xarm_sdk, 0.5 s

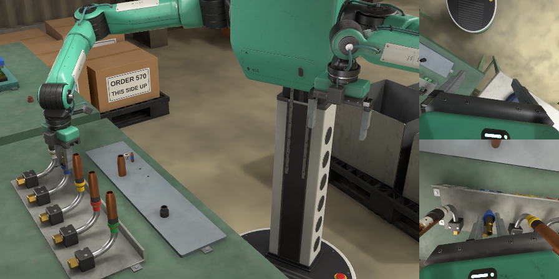R 592 -449 103, 0 0 -100, 13 99 0, 26. L 425 281 331, 0 0 -100, 0 100 0, 110. Base. Camera 1501 606 884, -75 -47 -47, -52 85 -1
right.set_servo_cartesian([592.3, -449.2, 102.7, 179.8, 0.1, 172.3])
right.set_gripper_position(202)
left.set_servo_cartesian([425.4, 281.2, 331.3, 179.9, -0.1, -179.9])
left.set_gripper_position(850)
base.move(0.0, 0.0, 0.0)

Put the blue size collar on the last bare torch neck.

right.set_servo_cartesian([592.1, -449.6, 102.7, 179.8, 0.3, 172.3])
right.set_gripper_position(318)
left.set_servo_cartesian([425.8, 281.0, 331.1, 179.9, -0.1, -179.9])
base.move(0.0, 0.1, 0.0)
